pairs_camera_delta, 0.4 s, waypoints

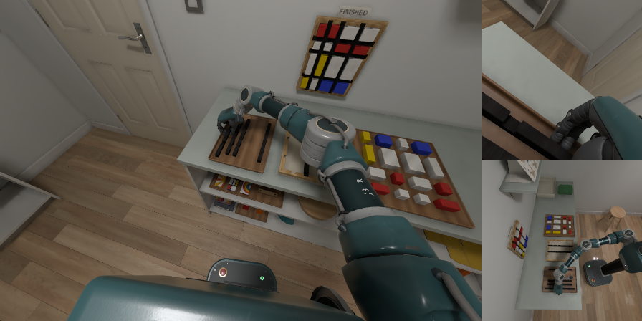R -60 -132 750, 1 57 82, -96 -23 18, 19, tips 15 30 124, 24 64 126, 6 63 125, -10 40 66, -21 39 60. Base. Camera 555, 0 -58 -81

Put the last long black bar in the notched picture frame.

position x=-1 y=+0 z=+1 rotation rx=-0.2 ry=-0.6 rz=-0.2 grip=-10 thumb thumb_x=+0 thumb_y=+4 thumb_z=+0 index index_x=+0 index_y=-7 index_z=-1 middle middle_x=+0 middle_y=-4 middle_z=+0 ring ring_x=+0 ring_y=+0 ring_z=+0 little little_x=+0 little_y=+0 little_z=+0 | base forward=+0 left=-1 turn_left=+0.0
